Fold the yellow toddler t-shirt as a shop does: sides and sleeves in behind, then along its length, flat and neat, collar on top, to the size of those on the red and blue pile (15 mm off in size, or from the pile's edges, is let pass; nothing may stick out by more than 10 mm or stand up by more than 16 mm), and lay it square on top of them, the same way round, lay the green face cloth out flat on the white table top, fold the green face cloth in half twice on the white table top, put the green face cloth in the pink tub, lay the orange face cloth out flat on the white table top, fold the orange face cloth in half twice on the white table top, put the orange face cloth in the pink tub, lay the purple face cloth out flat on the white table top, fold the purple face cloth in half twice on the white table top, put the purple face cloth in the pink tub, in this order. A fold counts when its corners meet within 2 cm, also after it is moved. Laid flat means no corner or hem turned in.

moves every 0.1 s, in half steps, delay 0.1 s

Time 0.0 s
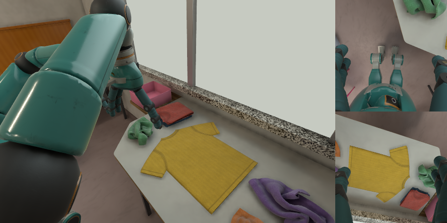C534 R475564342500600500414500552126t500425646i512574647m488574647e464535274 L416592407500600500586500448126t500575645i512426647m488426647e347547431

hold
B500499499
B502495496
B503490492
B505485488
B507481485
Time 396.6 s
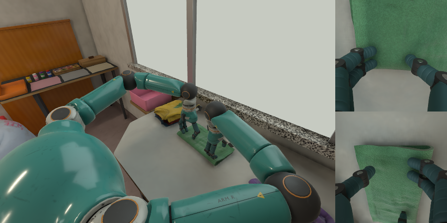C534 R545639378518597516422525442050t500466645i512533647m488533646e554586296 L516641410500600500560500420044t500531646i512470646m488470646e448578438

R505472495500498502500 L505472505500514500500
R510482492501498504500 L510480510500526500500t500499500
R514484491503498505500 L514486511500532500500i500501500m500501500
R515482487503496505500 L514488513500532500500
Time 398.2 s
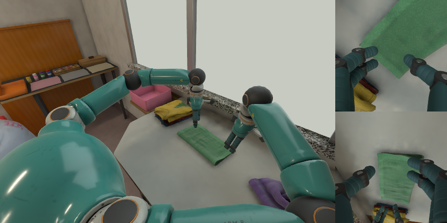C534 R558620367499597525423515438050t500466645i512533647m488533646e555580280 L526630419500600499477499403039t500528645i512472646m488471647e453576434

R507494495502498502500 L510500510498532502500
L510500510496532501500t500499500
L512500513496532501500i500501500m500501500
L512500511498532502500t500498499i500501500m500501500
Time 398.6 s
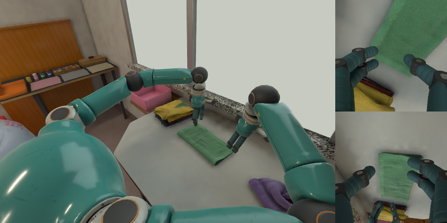C534 R559619366497597526424514437050t500466645i512533647m488533646e555580279 L528630421498600497454496411039t500528646i512472646m488472646e455577432

L511500508498532502500t500499500
L510500510498532502500
L510500510498534502500
L512500511498534502500t500499500
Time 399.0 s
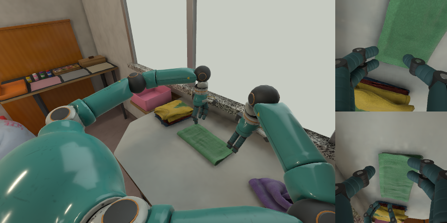C534 R559619366497597526424514437050t500466645i512533647m488533646e555580279 L530630424496600495434494425037t500527646i512473646m488473646e459578429

L512500511498532502500t500500499i500501500m500501500
L510500510498530502500t500500499
L505500505498518502500t500501500
L502500502
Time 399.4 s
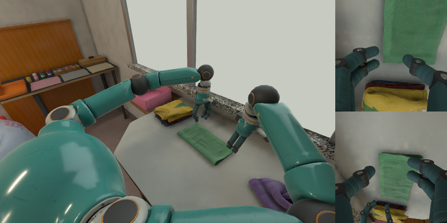C534 R559619366497597526424514437050t500466645i512533647m488533646e555580279 L533630426493600494419491442036t500527645i512473646m488474646e462579424

hold
hold
L498518498
L499536496t500496499i500503499m500503499
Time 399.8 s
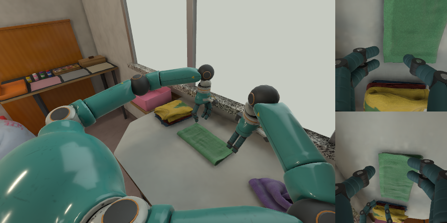C534 R559619366497597526424514437050t500466645i512533647m488533646e555580279 L533630426493600494418491443037t500528645i512474646m488474646e463579424

R500500500 L498546498t500498500i500501500m500501500
L499544496t500497500i500502500m500502500
L498540498t500501501i500499501m500499501
L500534500i500500501
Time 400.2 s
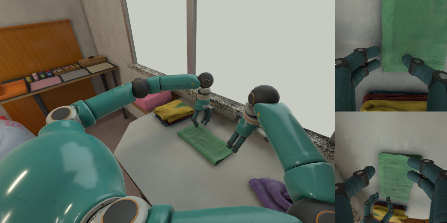C534 R559619366497597526424514437050t500466645i512533647m488533646e555580279 L532640425493600494418491443033t500525645i512475646m488475646e462583425

L500526500t500501500
L500518500
hold
hold
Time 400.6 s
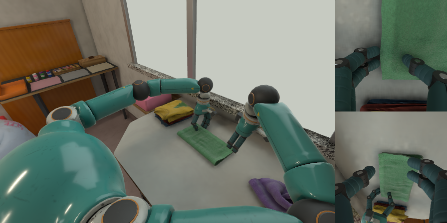C534 R559619366497597526424514437050t500466645i512533647m488533646e555580279 L532645425493600494418491443034t500526645i512475647m488474647e462586426

hold
L498502498t500499500i500502499m500502499
L496502497t500495499i500505499m500505499
L496500497t500491498i500508498m500508498
L496500497t500491497i500508498m500507498
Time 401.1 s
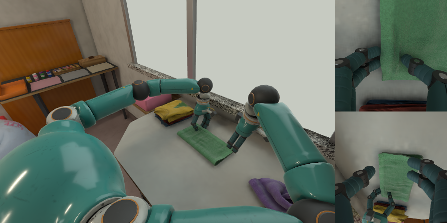C534 R559619366497597526424514437050t500466645i512533647m488533646e555580279 L532645424493600494418491443029t500524645i512478646m488477646e462586426

L495500497t500492498i500507499m500506499
L494500499t500494499i500505499m500505499
L496500497
L496502497t500496500i500504500m500504500
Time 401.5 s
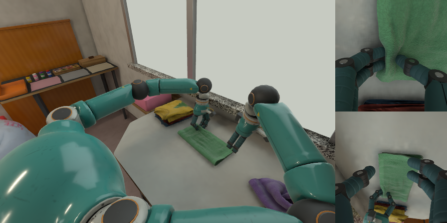C534 R559619366497597526424514437050t500466645i512533647m488533646e555580279 L531645424493600494418491443013t500515643i512485645m488484645e461586427

L495502497i500504500m500504500
L495500497t500497500m500504500
L496500497t500497499i500504499m500504499
Lt500496499i500504499m500504499
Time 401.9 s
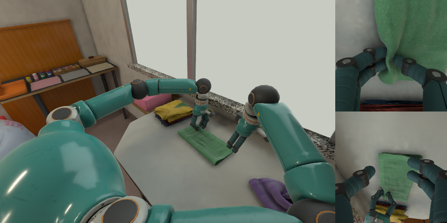C534 R559619366497597526424514437050t500466645i512533647m488533646e555580279 L530645423493600494418491443006t500512643i512488645m488488645e460586428

L498500500i500504499
hold
Lt500496499m500503500
Li500503499
Li500504499
Lt500496499m500504499
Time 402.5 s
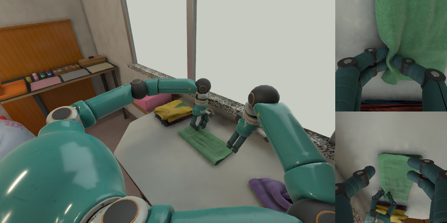C534 R559619366497597526424514437050t500466645i512533647m488533646e555580279 L529645423493600494418491443003t500511643i512490645m488490645e460586429

hold
Lt500495498i500504499
Lm500504499
Li500505499
hold
L500496500
L498490498t500494498
L498484498
L498480498m500504499
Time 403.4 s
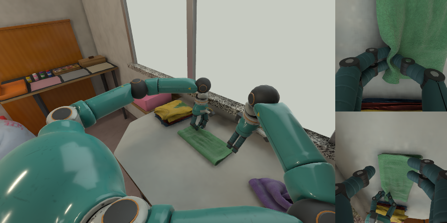C534 R559619366497597526424514437050t500466645i512533647m488533646e555580279 L529643423493600494418491443002t500510644i512491645m488491645e459586429

L496480497
L496480497i500505498
L495478497m500505498e491482504
L493476495
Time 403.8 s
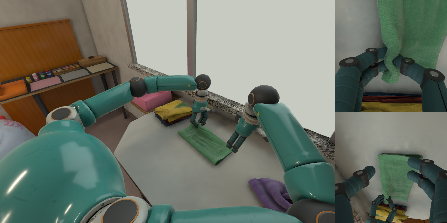C534 R559619366497597526424514437050t500466645i512533647m488533646e555580279 L529639422493600494418491443002t500510644i512491646m488491645e459583429

L491476494
L489476494
L485478491
L484478491
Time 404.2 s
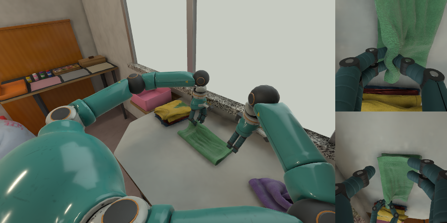C534 R559619366497597526424514437050t500466645i512533647m488533646e555580279 L526634421493600494418491443002t500510644i512491645m488491645e457580431

L482478488
L480480486
L477482483
L477482483
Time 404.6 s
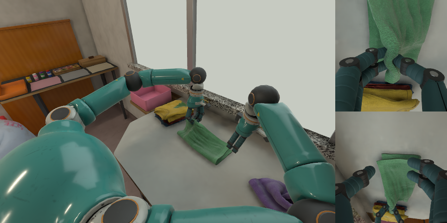C534 R559619366497597526424514437050t500466645i512533647m488533646e555580279 L522629418493600494418491443002t500510644i512491646m488491645e454577433

L482488488
L491498494
L500510502
L507520507
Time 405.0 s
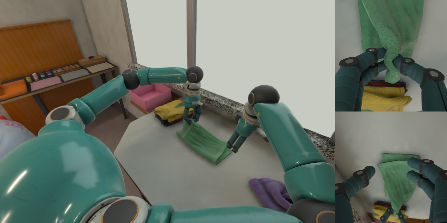C534 R559619366497597526424514437050t500466645i512533647m488533646e555580279 L519628416493600494418491443002t500510644i512491646m488491645e451576435

L510528512
L512532513
L512530511
L511526508
